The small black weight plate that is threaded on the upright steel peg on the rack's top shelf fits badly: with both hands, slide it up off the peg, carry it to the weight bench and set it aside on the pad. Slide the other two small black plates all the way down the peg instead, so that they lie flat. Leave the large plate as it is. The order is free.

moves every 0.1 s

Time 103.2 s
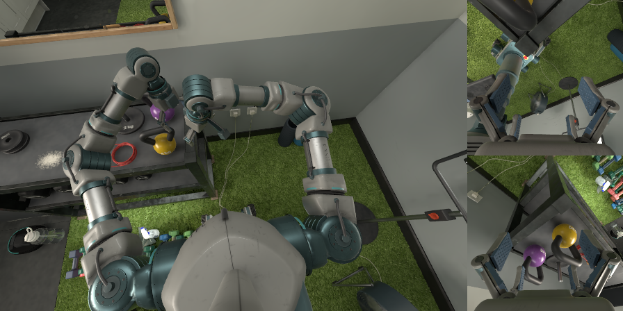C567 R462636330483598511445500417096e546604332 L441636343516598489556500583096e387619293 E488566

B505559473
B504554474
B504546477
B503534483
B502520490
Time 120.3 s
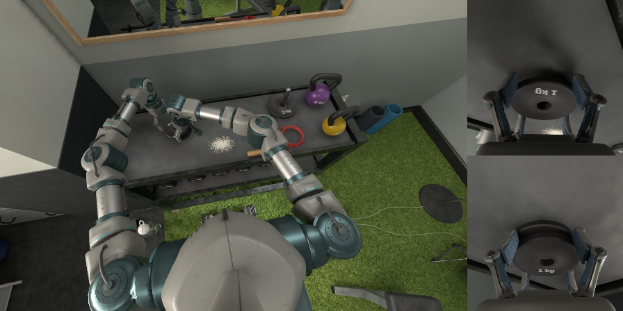C567 R435685359487599508446500416079e517627325 L411683373513599492553500585079e395626297 E488566

R498484504 L513484495
R502473504 L517474496e507487505
R508462505 L523464497
R513455506 L527458498
R516451507 L530454499
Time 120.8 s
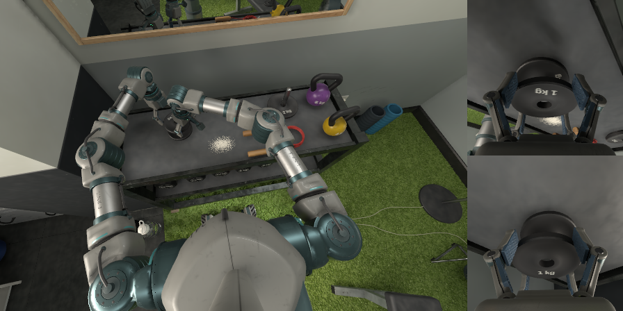C567 R440673360487599508446500416079e523621327 L417670374513599492553500585079e398619298 E488566

R516450507 L531454499
R515452506 L530456499
R513457506 L527461498
R508467505 L522471497
R504477503 L518480496
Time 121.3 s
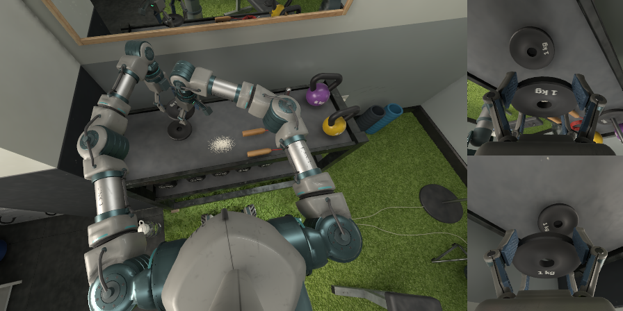C567 R448653362487599508446499416079e530611329 L425650376513599491553500585079e405609302 E488566

R499486503 L514489495
R497491502
L510497494
hold
hold
B500495500
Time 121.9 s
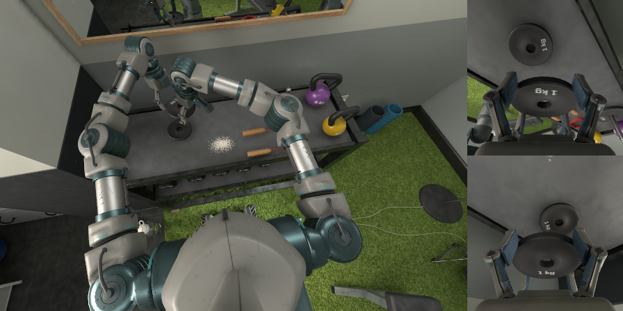C567 R449651362487599508445499416079e531609329 L426648376513599491553500585079e406608302 E488566

B500486500
B501476500
B501466500
B501458499
B501450499
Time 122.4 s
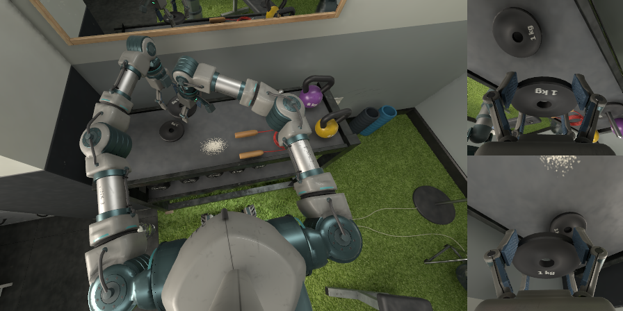C567 R452651363488599508445500416079e536610330 L429648377514599491553500585079e411608303 E488566

R500493502 B501444499
B501439499
B502436499
B502434499
B502432499
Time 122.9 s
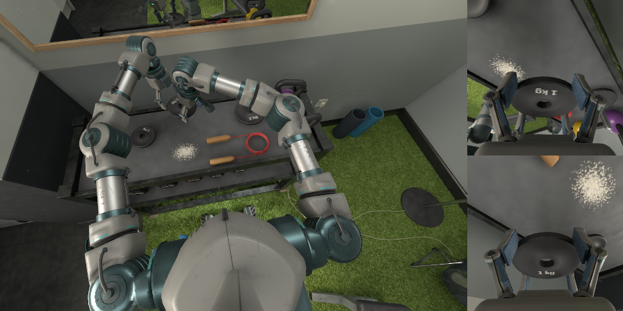C567 R451651363487599508445499416079e533610330 L427648377513599491553500585079e408608303 E488566

B502432499
B502433499
B501437499
B501442499
B501448499
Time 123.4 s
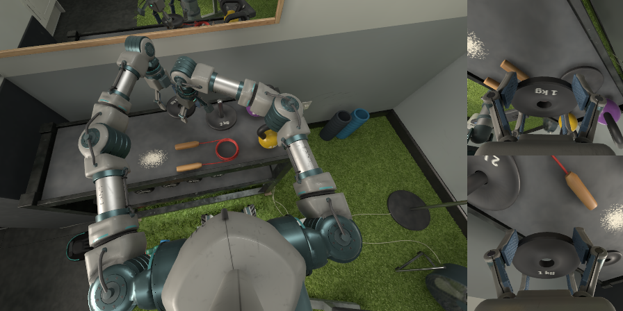C567 R449651362487599508445499416079e529609329 L426648376513599491553501585079e405608302 E488566

B501454499
B501462499
B501472500
B500481500
B500491500
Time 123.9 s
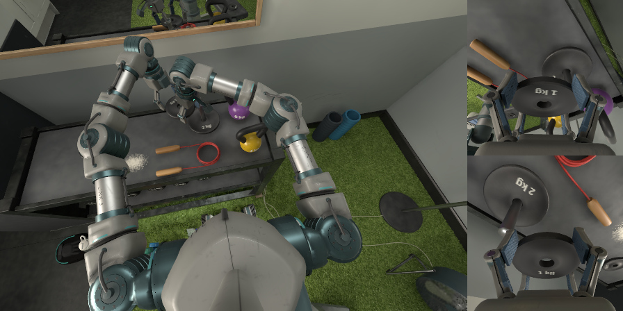C567 R448651362486599508445499416079e527609328 L424648376512599491553501585079e402608301 E488566

B502492500
B506482500
B510468500
B512463501
B510468501
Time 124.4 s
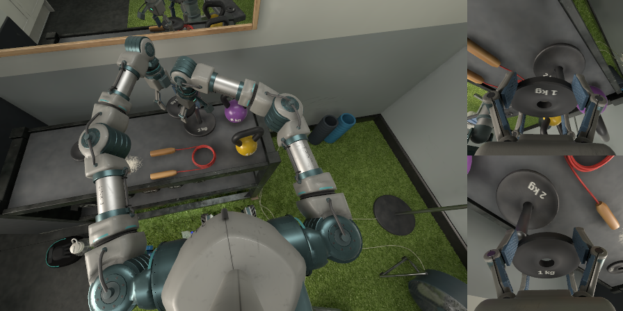C567 R452651363488599508445500416079e536610330 L428649377514599491553500585080e411608303 E489566

B506482500
hold
hold
hold
hold
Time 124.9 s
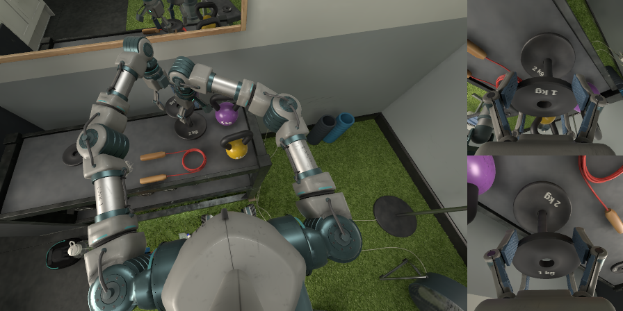C567 R447651362487599508445499416079e527609329 L424648376513599491553500585080e403608301 E488566

R495494502502500502500
hold
hold
hold
hold
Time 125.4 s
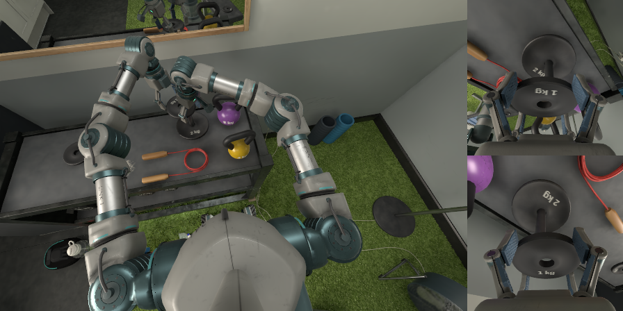C567 R450651363487599508445500416079e531609329 L426648376513599492553500585080e406608302 E488566

R498496502 L512500495
R500499503 L514504495
R503502503 L517507496
R504503504 L519508496
R502503503 L517508495
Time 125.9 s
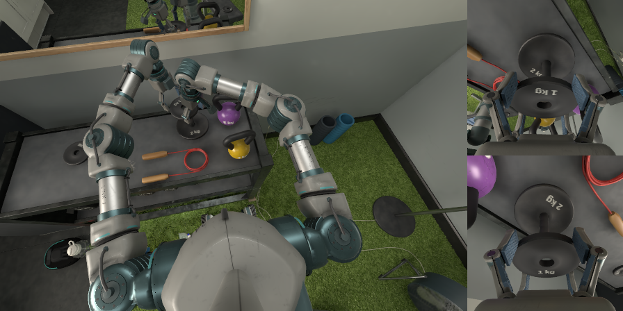C567 R453654363487599508445500416079e534611330 L429652377513599491553500585080e408610303 E488566

R499503502 L513507494
R496502502 L511505494
R496501502 L510503494
L510502494
hold
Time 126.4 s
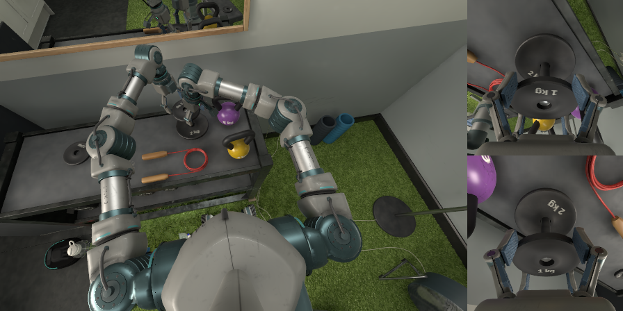C567 R453657364487599508446500416080e534613330 L430656377513599491553500585080e407612303 E488566

hold
hold
R495501501 L509503494
R495510502 L509512494
R494522502 L509524494
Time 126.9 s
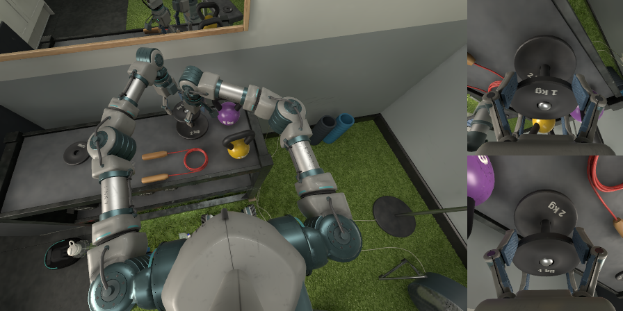C567 R453661364487599508445500416080e534615331 L430659377513599492553500585080e407614303 E488566

R494529502 L509532494
R494533502 L509536494
R494532502 L509535494
R494526502 L509529494
R494518502 L509521494
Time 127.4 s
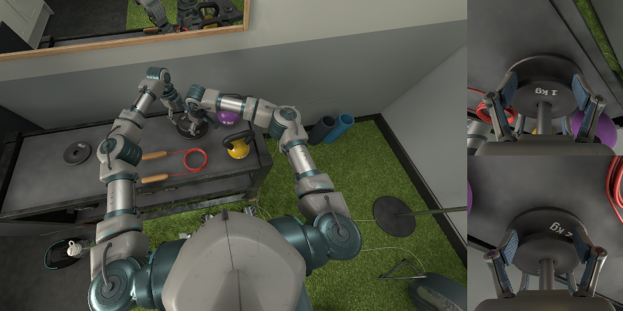C567 R453679363487599508445500416080e535624330 L430677377513599491553500585080e407624302 E488566

R494509502 L509511493
R494501502 L509505493
R494498502
L509499494
hold
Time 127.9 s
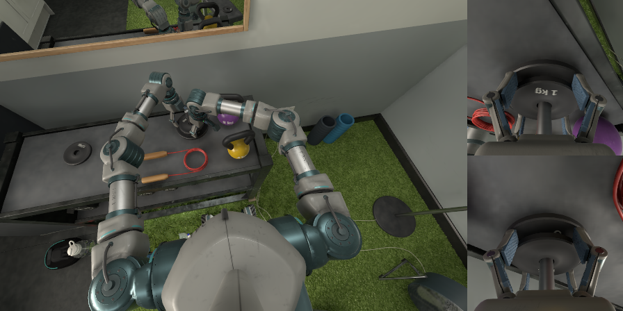C567 R453683364487599508446500416080e534626330 L429681378513599492553500585080e407626303 E488566

hold
R497498500502500503508 L506499496499502498508
R500498499502500503516 L503499497499502498516
R502498497 L500498499
R504497496 L496496501
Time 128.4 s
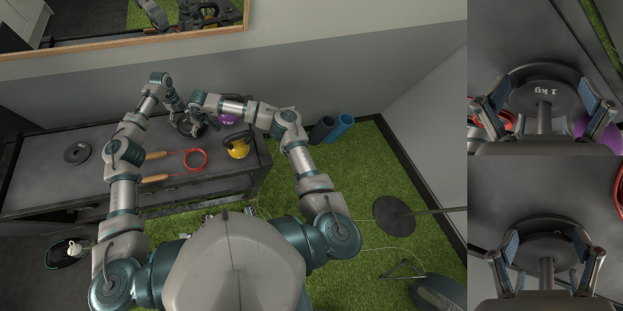C567 R453683364485598509446500416078e536626330 L430682378514599491554500584096e408626303 E488566

R504493497 L497492500
R503485498 L499485499
R502470497 L500471498
R502456498 L500457498e505476503
R501446498 L500446498e508469504
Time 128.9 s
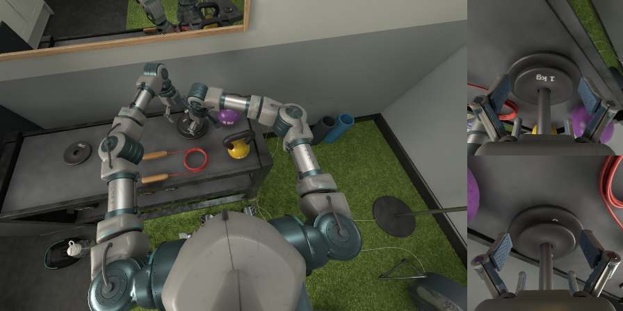C567 R455671363485598510446500416096e539621331 L429670379515598491555500584096e409620304 E488566

R501444498 L500443497
R501455499 L501454497
R501470499 L501469497
R501485499 L502485498
hold
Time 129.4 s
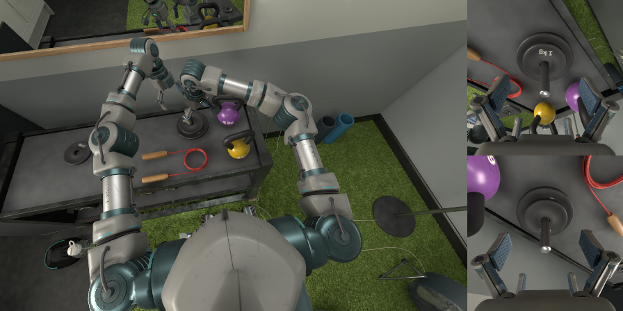C567 R455652363485598510446500416096e538611331 L429650379515598491555500584096e411609305 E488566

hold
hold
R500498499
hold
hold
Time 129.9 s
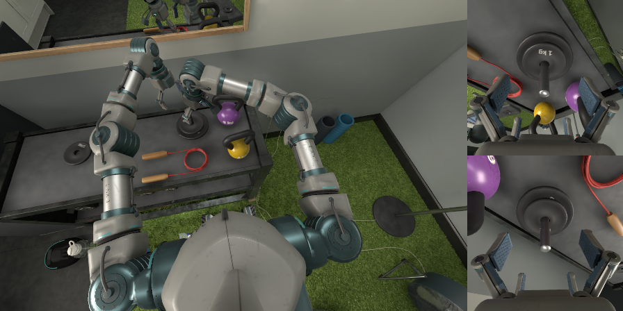C567 R454652363485598510446500416096e537610331 L429650379515598490555500584096e412609305 E488566

L501499496
hold
hold
hold
B498503500
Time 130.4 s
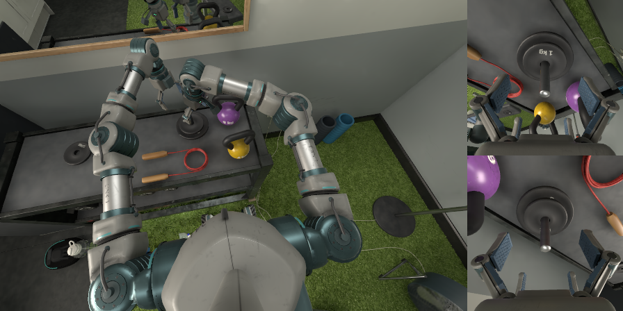C567 R454652363485598510446500416096e537610331 L429650379515598490555500584096e411609304 E488566

B494512502
B490520503
B490521502
B494512501
B498504501
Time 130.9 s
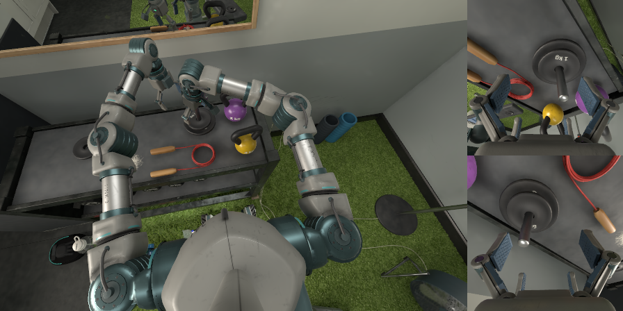C567 R455651363485598510446501416096e540610333 L429650379516598491555499584096e413609306 E488566

B500501501
L510498501 B500502500
B500505500
B500508500
R496498497500500499500 B500511500
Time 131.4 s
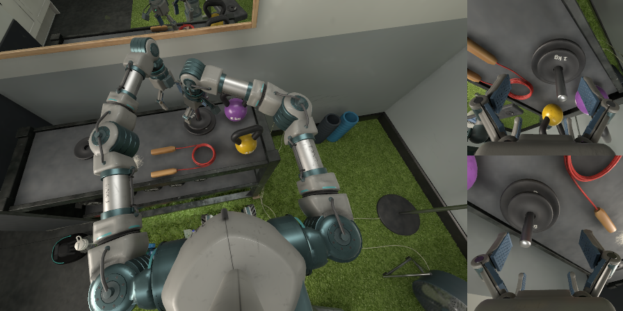C567 R454651363484598509446499416096e536610331 L428650379514599490555500584096e410609305 E488566

B500512500
B500511500
B500509500
B500508500
B500507500
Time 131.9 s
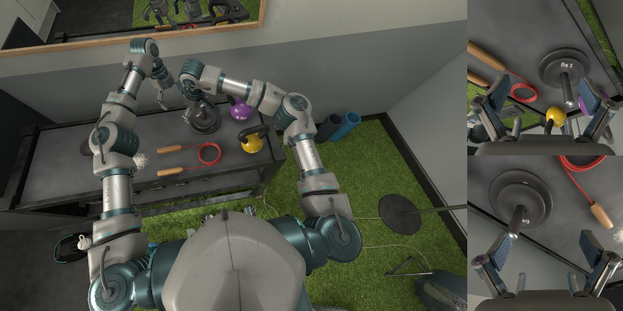C567 R455651363485598509445500416096e538610331 L429650379515598490555500584096e412609305 E488566

B500506500
B500504500
hold
hold
B500501500
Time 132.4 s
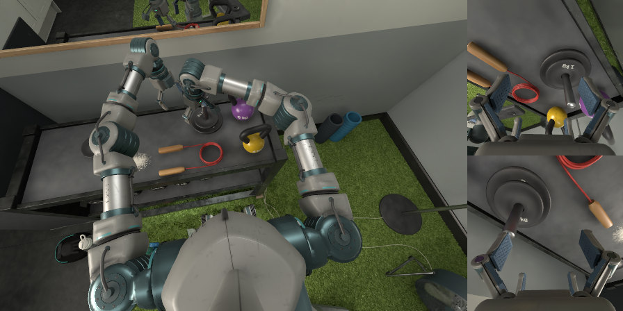C567 R455651363485598509445500416096e538610331 L429650379515598490555500584096e412609305 E488566

hold
B500501500
B500502500
hold
B500502500
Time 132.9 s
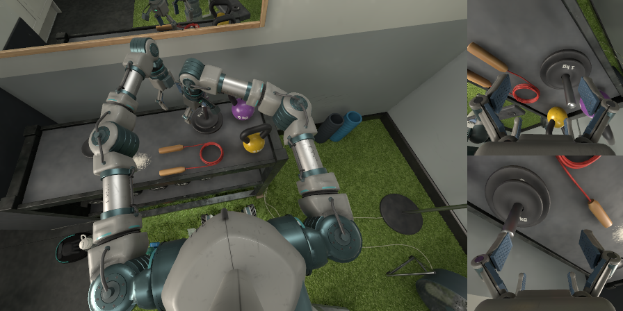C567 R454651363485598509445500416096e537610331 L429650379515598490555500584096e411609305 E488566

B500503500
B500503500
B500503500
B500503500
B500504500
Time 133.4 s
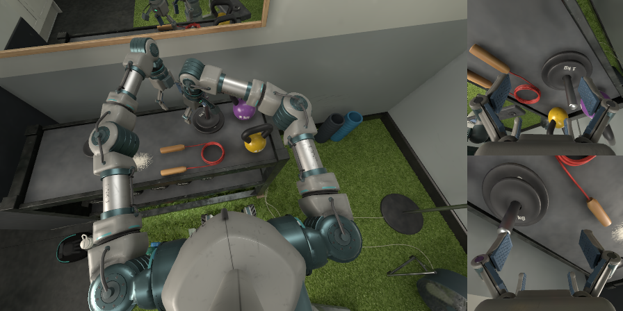C567 R454651363485598509445500416096e537610331 L429650379515598490555500584096e411609305 E488566

B500504500
B500504500
B500504500
B500505500
B500505500
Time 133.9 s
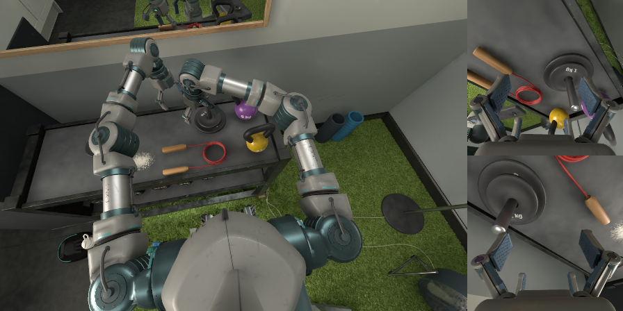C567 R454651363485598509445500416096e537610331 L429650379515598490555500584096e411609305 E488566

B500505500
B500505500
B500505500
B500499500
hold
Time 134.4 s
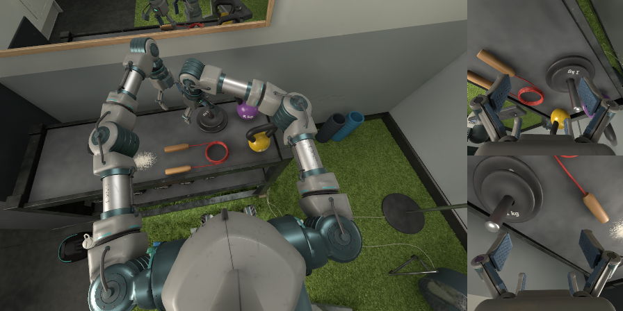C567 R455652363486598509445500416096e539610331 L430651379515598490555500584096e413609305 E488566

hold
hold
hold
hold
hold
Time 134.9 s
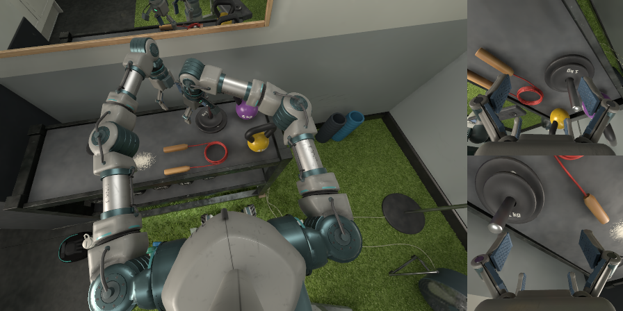C567 R454651363485598509445500416096e537610331 L429650379515598490555500584096e411609305 E488566

hold
hold
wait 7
B500498500
B500496500
B500495500
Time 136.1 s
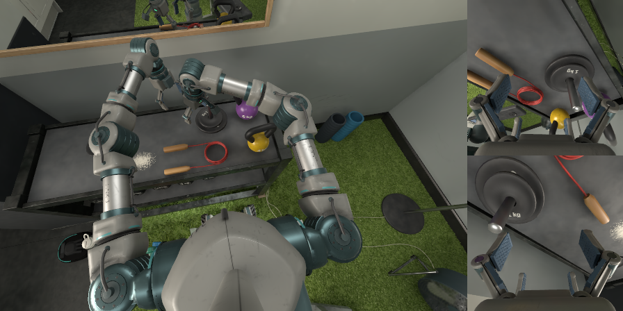C567 R455652363485598509445500416096e538610331 L429650379515598490555500584096e412609305 E488566

B500495500
B499501499
B496503496
B493502493
B494500495
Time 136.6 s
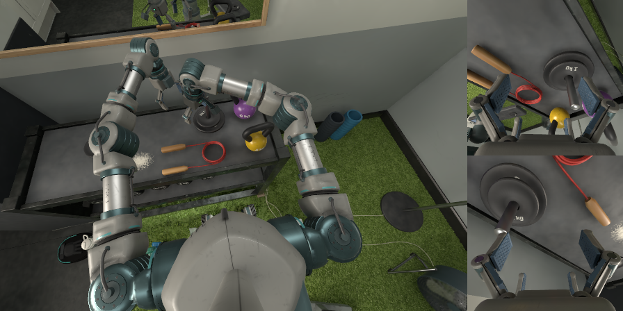C567 R454652362485598509445500416096e537610331 L429651378515598490555500584096e411609304 E488566

L501498496
hold
hold
hold
hold
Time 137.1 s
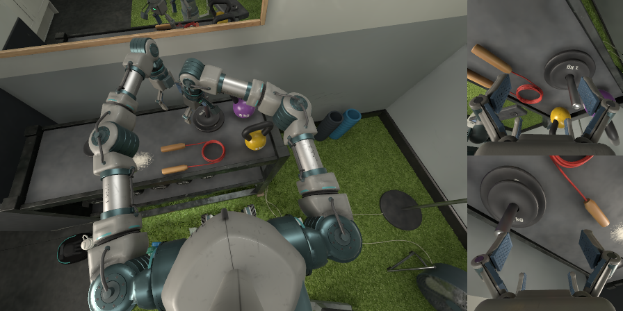C567 R454652363485598509445500416096e537610331 L429651379515598490555500584096e411609304 E488566

hold
hold
hold
B498500500
B494499500
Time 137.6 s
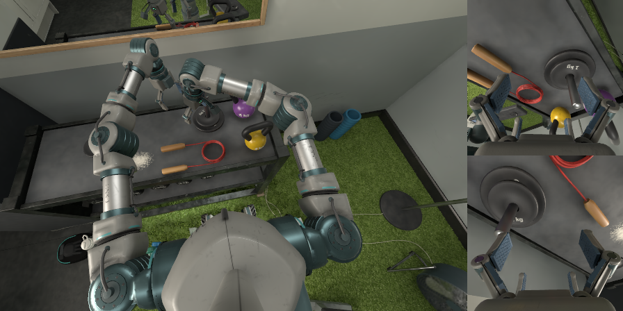C567 R454652363485598509445500416096e537610331 L429651378515598490555500584096e411609304 E488566

B493498500
B497500500
B500508500
B500519500
B500530500
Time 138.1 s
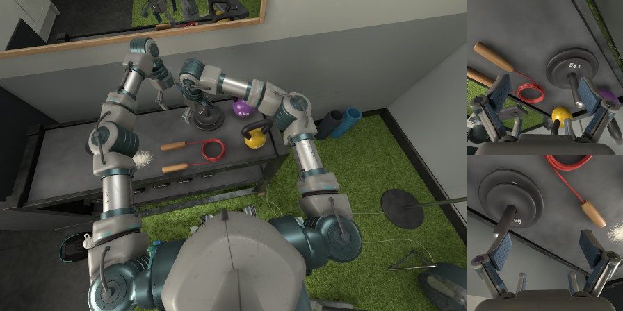C567 R453651362484598509445499416096e534610330 L427650378514599490555501584096e408609303 E488566

B500493500
hold
hold
hold
hold
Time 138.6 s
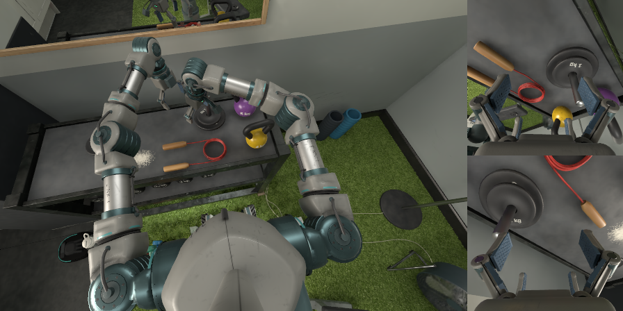C567 R456651363484598509445499416096e538610331 L430650379514599490555501584096e411609305 E488566

hold
hold
hold
hold
hold
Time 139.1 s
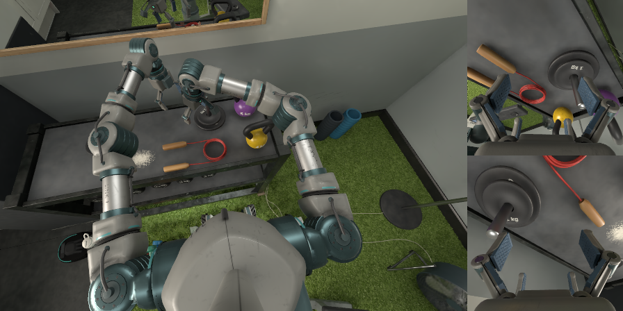C567 R454651363485598509446500416096e538610331 L429651379515598490555500584096e412609305 E488566

R503499499 L503498498 B500500500
hold
hold
R501498499
hold
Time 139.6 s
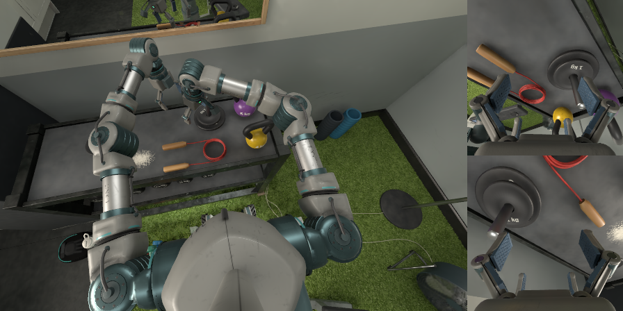C567 R454652362485598509445500416096e537610331 L428650379515598490555500584096e411609304 E488566

B500499500
B500497500
B500495500
B500495500
B500496500
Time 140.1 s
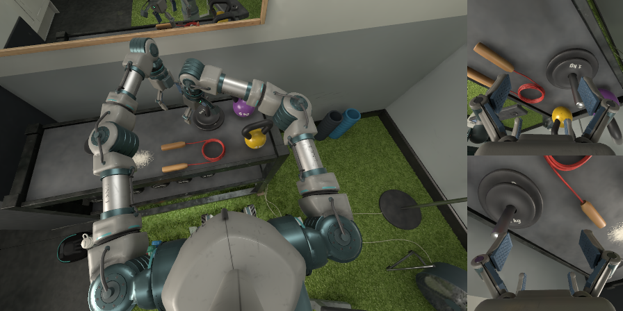C567 R454651363485598509445500416096e537610331 L429650379515598490555500584096e411609304 E488566

B501501500
B504503500
B507502500
hold
hold
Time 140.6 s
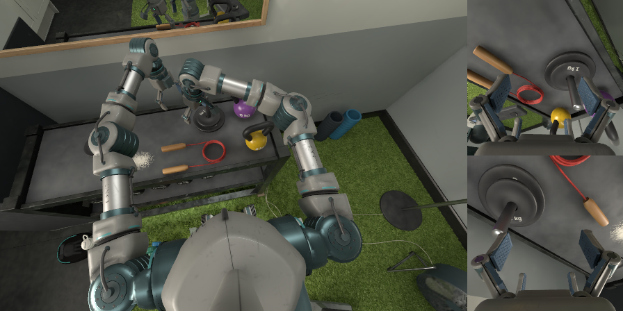C567 R454652362485598509445500416096e538610330 L429651378515598490555500584096e412609304 E488566

hold
hold
hold
hold
hold
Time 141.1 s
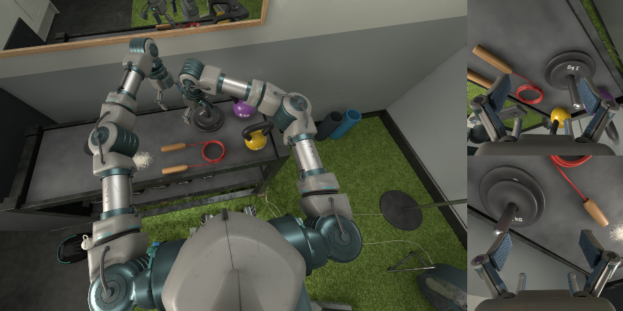C567 R454652362485598509445500416096e537610331 L428651379515598490555500584096e411609304 E488566

hold
hold
B500505500
B500514500
B500526500
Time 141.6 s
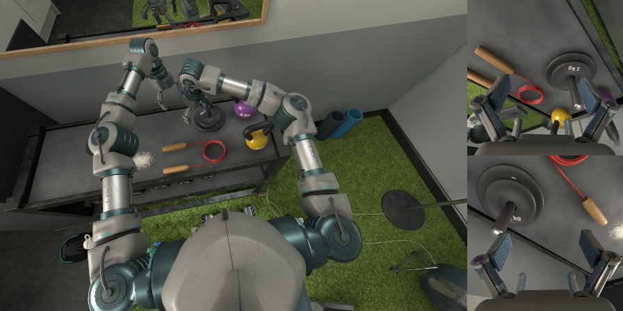C567 R453651362484598509445499416096e535610331 L427650378514599490555501584096e409609304 E488566

B500537499
B501547499
B501555500
B501560500
B500563499
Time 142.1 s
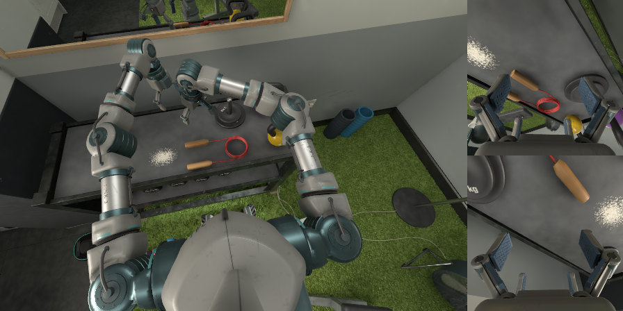C567 R452651362485598509446500416096e537610331 L426651378515598490555500584096e411609304 E488566

B500565499
B501566500
B501564500
B501561500
B501557500
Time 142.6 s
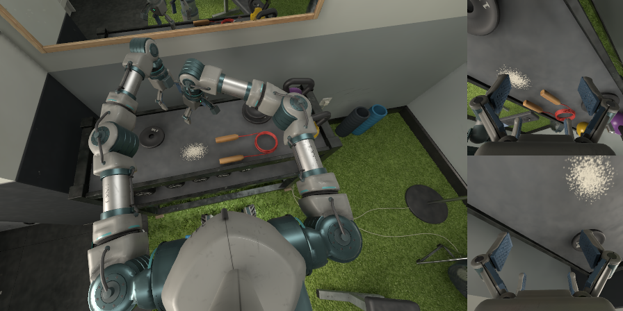C567 R455652363485598509445500416096e541610332 L429651379515598490555500584096e415609305 E488566

B500550500
B500540500
B500530500
B500519500
B500509500
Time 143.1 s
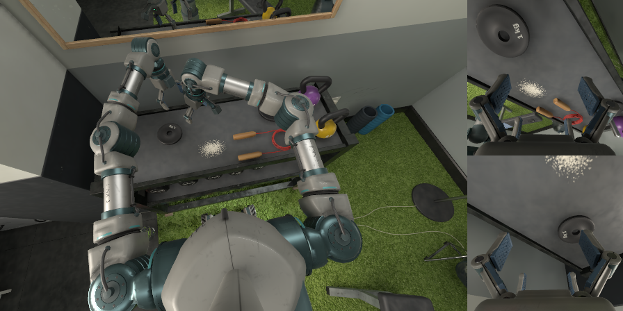C567 R457652363486599510445500416096e542610332 L431651379515598490555500584096e416609306 E488566

hold
hold
hold
hold
hold
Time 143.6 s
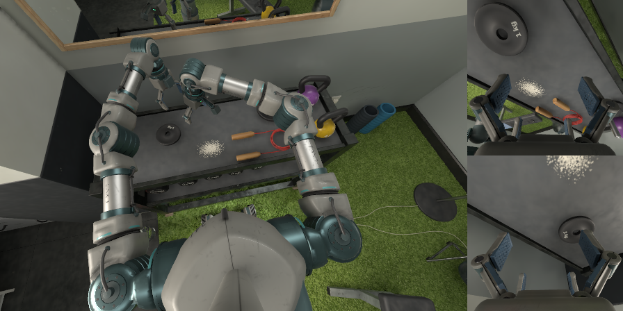C567 R454651363485598509445499416096e537610331 L429650379514598490555500584096e411609305 E488566

hold
hold
hold
hold
R495503496 L495503495
